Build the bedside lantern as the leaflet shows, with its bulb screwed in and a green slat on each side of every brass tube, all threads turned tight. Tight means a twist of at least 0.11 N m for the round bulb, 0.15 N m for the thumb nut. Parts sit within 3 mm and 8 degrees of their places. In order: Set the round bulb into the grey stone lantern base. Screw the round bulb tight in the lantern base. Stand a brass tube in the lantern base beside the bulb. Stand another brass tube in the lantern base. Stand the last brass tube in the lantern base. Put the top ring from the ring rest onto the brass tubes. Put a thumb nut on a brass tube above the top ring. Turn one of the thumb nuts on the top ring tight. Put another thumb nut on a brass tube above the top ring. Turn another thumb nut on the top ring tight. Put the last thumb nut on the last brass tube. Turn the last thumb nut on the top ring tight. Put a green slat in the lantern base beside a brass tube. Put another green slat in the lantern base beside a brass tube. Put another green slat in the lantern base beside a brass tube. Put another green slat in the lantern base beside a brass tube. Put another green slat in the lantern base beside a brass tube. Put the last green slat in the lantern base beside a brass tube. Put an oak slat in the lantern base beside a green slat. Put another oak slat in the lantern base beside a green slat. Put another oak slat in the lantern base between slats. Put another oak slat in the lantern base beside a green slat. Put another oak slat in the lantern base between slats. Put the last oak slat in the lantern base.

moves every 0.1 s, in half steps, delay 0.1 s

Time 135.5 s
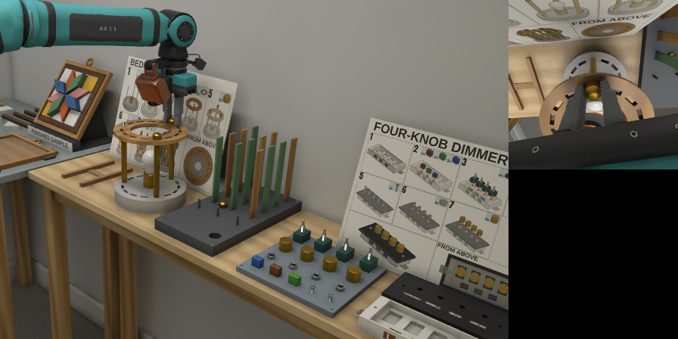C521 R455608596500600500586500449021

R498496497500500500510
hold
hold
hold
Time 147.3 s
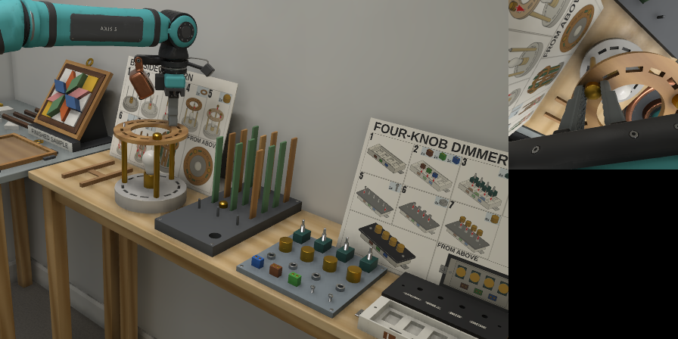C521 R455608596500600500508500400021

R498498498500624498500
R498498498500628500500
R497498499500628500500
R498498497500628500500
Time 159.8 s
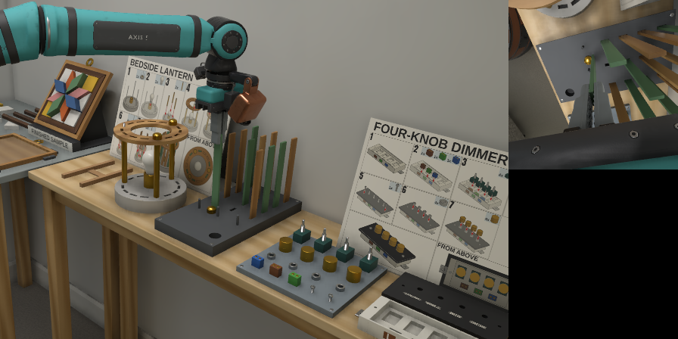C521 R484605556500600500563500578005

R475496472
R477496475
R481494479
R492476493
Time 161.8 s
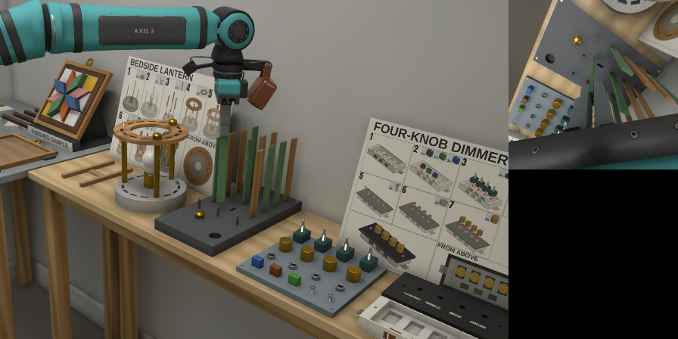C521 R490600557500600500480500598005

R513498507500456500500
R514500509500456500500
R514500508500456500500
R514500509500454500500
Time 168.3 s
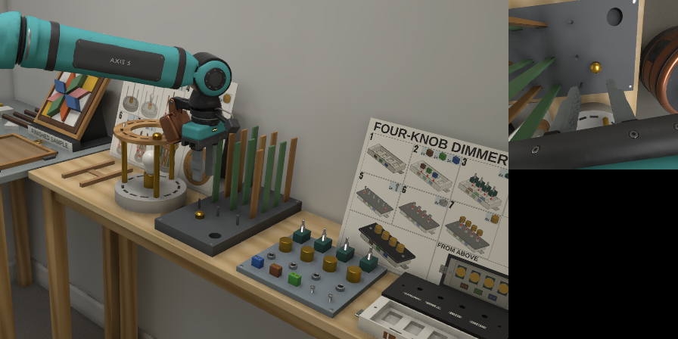C521 R479624548500600500455500411036

R493542494500464500500
R492566495500476500500
R492580496
R495576497
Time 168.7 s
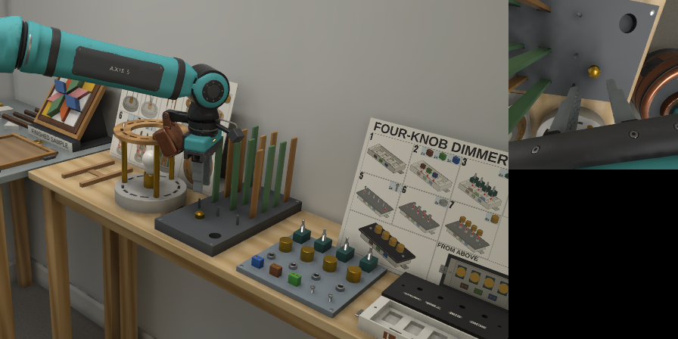C521 R478634548500600500474500404036

R498558499
R498530499
R496512499
hold
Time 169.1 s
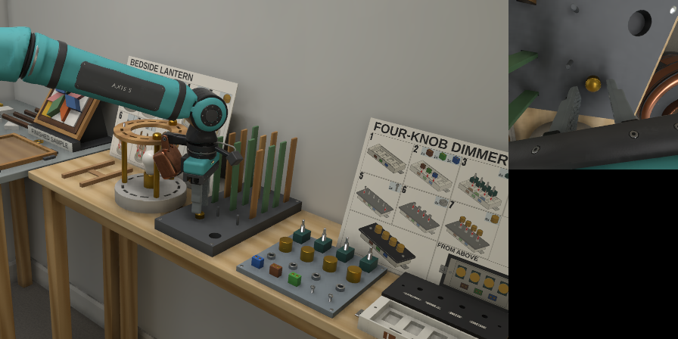C521 R478644548500600500474500403036

hold
hold
R498510499
R498522499
R498524499
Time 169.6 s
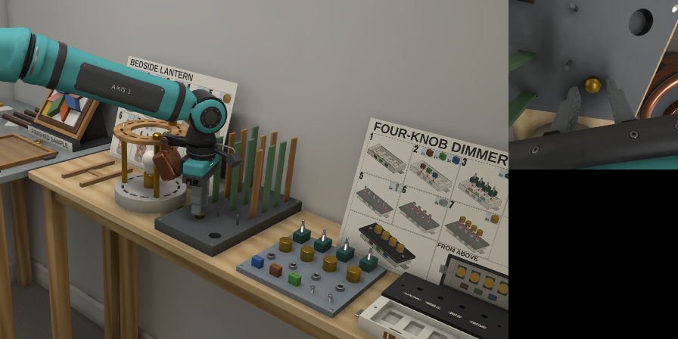C521 R477645548500600500474500403036

R498516501
hold
hold
hold
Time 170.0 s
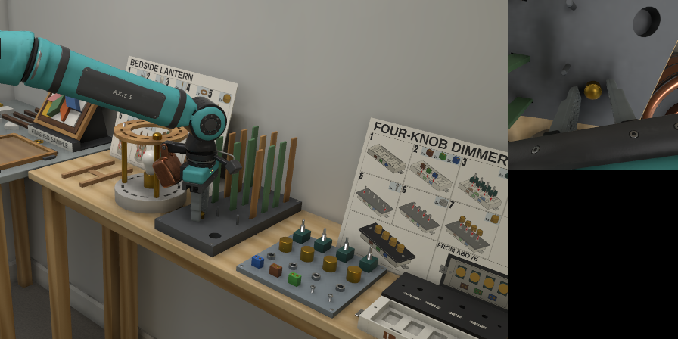C521 R477648548500600500474500403036

R498496499500500500475
hold
hold
hold
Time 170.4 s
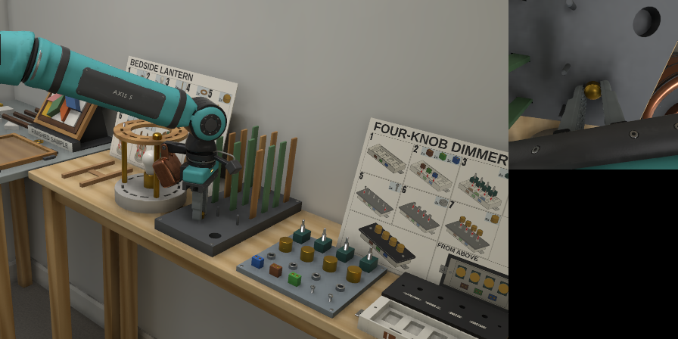C521 R477648548500600500474500403021

R498484499
R498460499
R496426501
R493396504
R484378510
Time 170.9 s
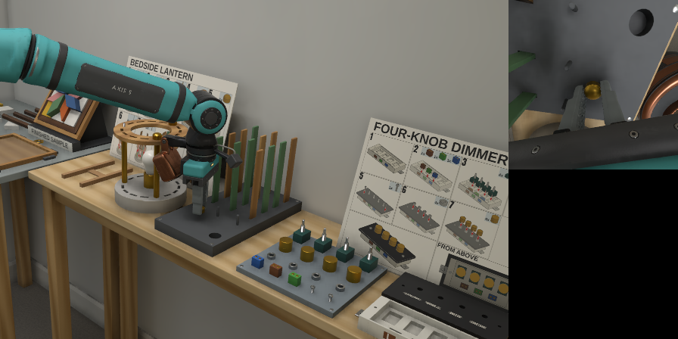C521 R477640548500600500474500403021

R474374517
R458380528
R446388537
R432398547
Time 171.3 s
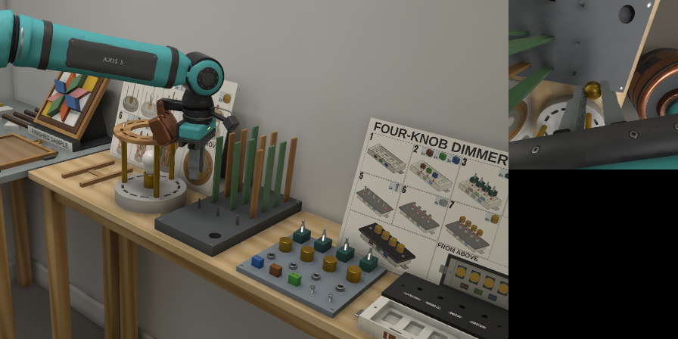C521 R472619551500600500474500403021

R421410554
R411422561
R406436567
R401450570
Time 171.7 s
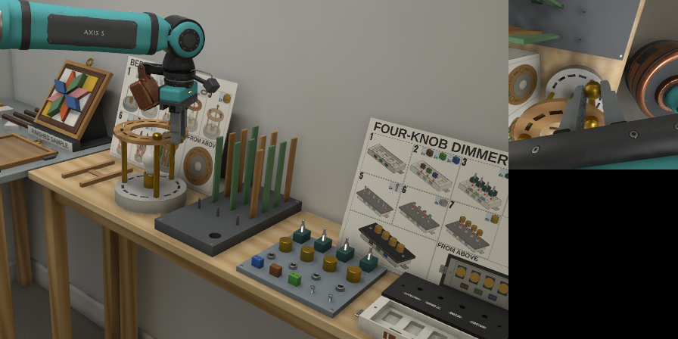C521 R459604561500600499474499403021

R398460573
R394472574
R392484577
R399500571
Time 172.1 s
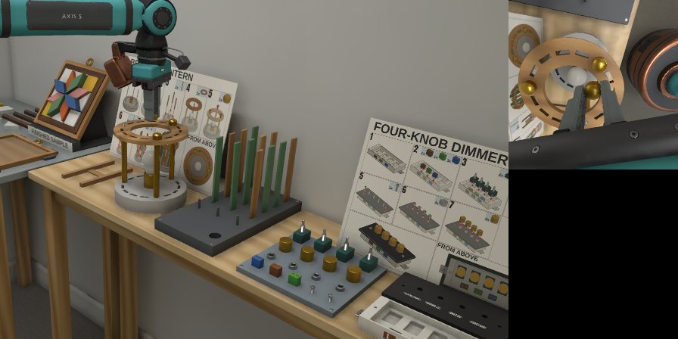C521 R441597574500600499474499404021

R410518564
R434532547
R462538527
R486532508
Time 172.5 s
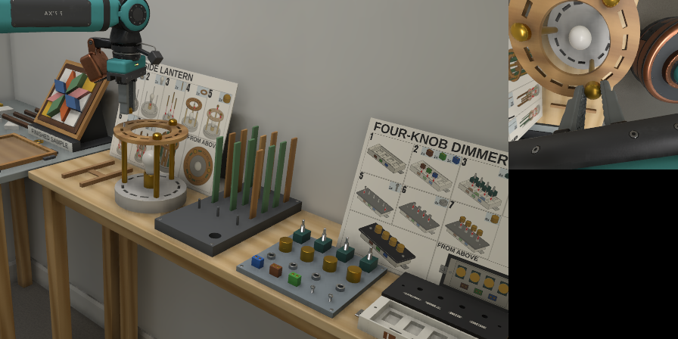C521 R427600585500600499474499403021

R496518501
hold
hold
hold
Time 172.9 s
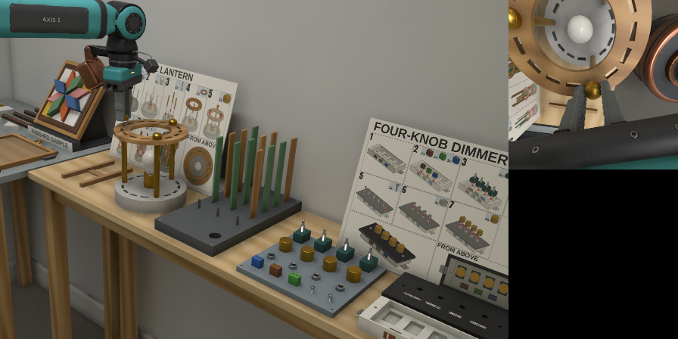C521 R426604586500600500474500403021

hold
hold
R499498498
hold
hold
R499498498
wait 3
R498502499
R498506499
R498514499
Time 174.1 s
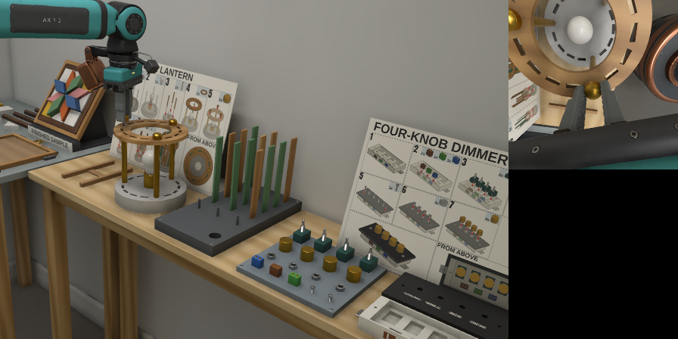C521 R426605586500600500474500403021

R498518499502506499500
R498514499502544499500
R498506499500588500500
R499502498500620500500
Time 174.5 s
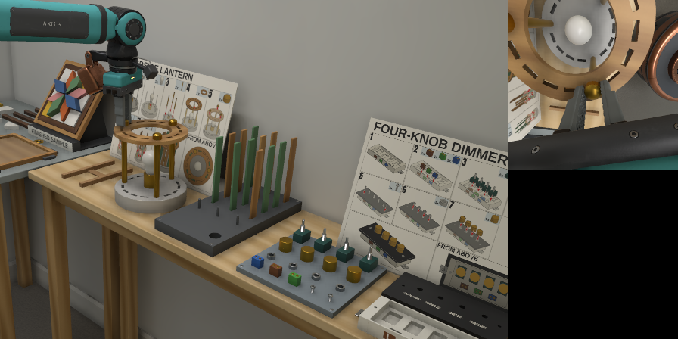C521 R426607586500600500460500408021

R499502498500632500500
R499502498500634500500
R498502499500634500500
R499502497500634500500
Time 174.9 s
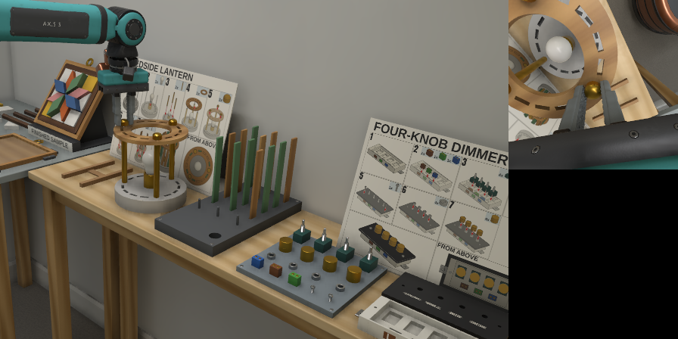C521 R426607586500600500407500463021

R499502498500634500500
R498502498500634500500
R500502498500634500500
R499502496500636500500
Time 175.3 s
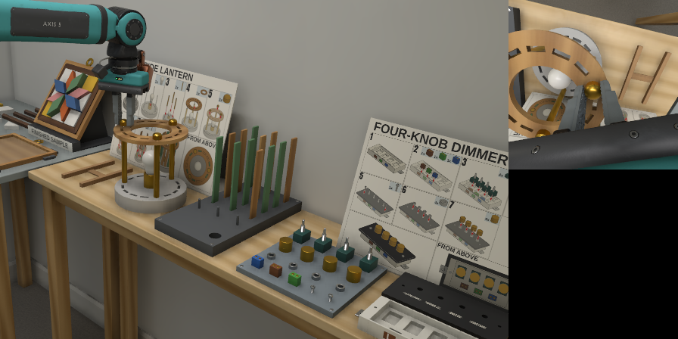C521 R427607586500600500410500543021

R498502497500636500500
R497502497500634500500
R498502496500634500500
R499502497500634500500
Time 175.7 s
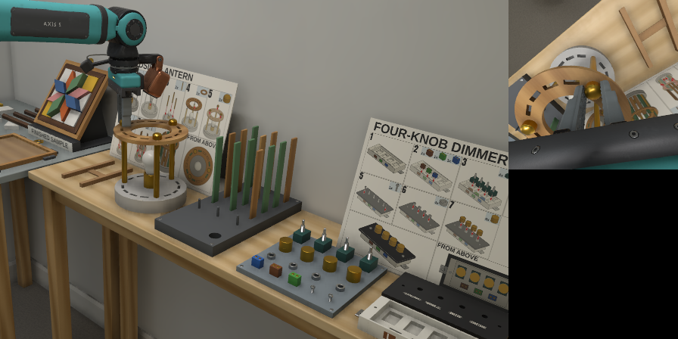C521 R427607586500600500470500595021

R498502498500634500500
R498502498500634500500
R497502496500634500500
R497502497500634500500
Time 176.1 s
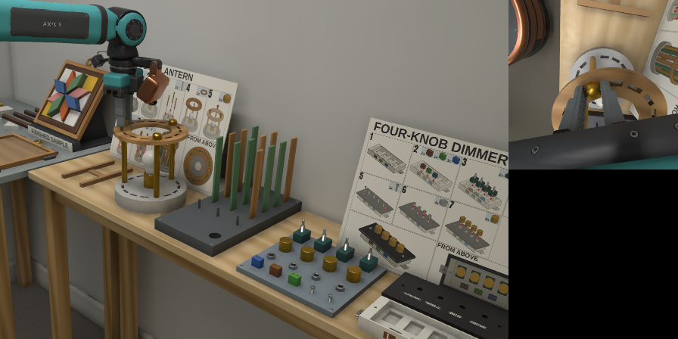C521 R427607585500600500549500587021

R498502497500634500500
R497502497500636500500
R497502498500636500500
R496502499499634502500
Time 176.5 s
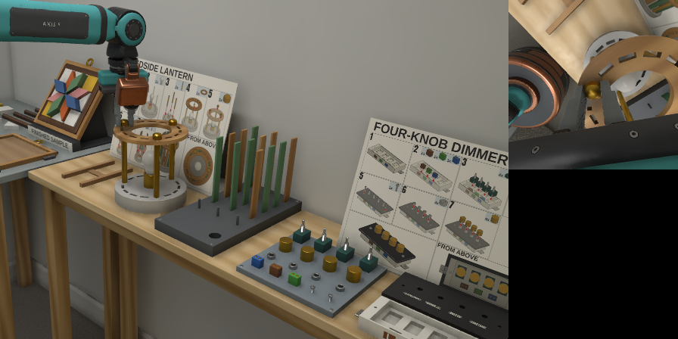C521 R426607585500600500597500524021

R498502498500626502500
R498502498500588502500
R498502499500546500500
hold
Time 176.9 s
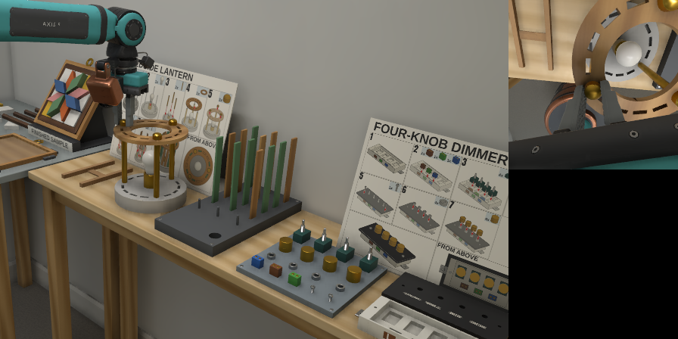C521 R426607585500600500591500459021

hold
hold
R499502498500500500510
hold
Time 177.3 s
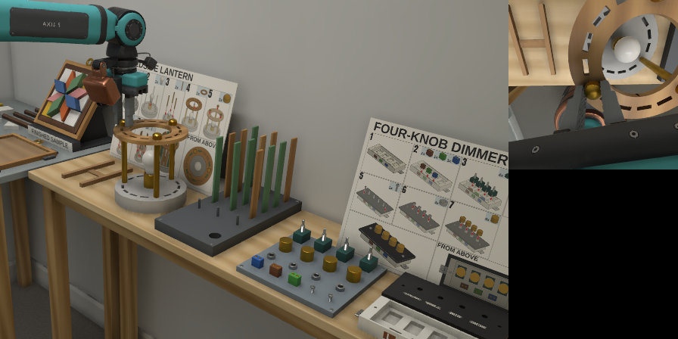C521 R426607585500600500590500456021

hold
hold
R497496499500494500500
R497496499500458500500
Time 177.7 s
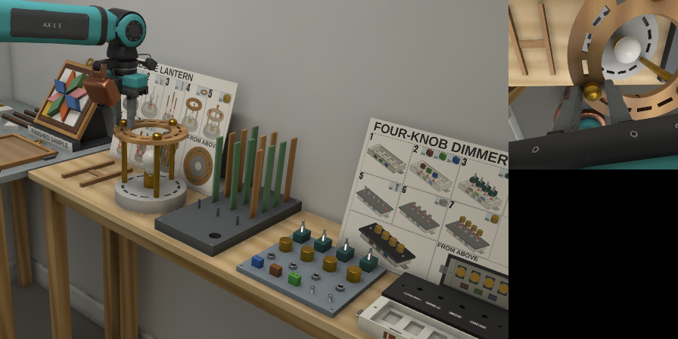C521 R426608585500600500590500456031

R497496499500416500500
R497498499500386500500
R498498499500374500500
R498498498500372500500
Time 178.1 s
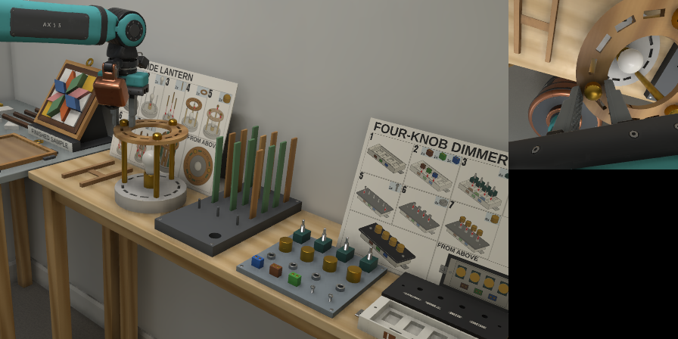C521 R426608585500600500600500504031

R498496498500372500500
R499496497500374500500
R498496499500374500500
R499498499501372499500
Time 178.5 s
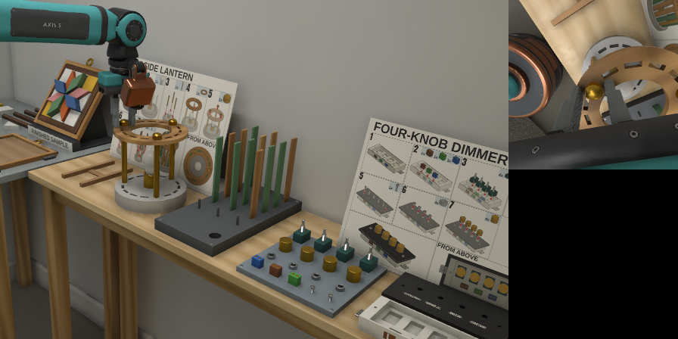C521 R426608585500600500568501573031

R497498500502372499500
R497498499502372499500
R498496499500374500500
R500496498500374500500
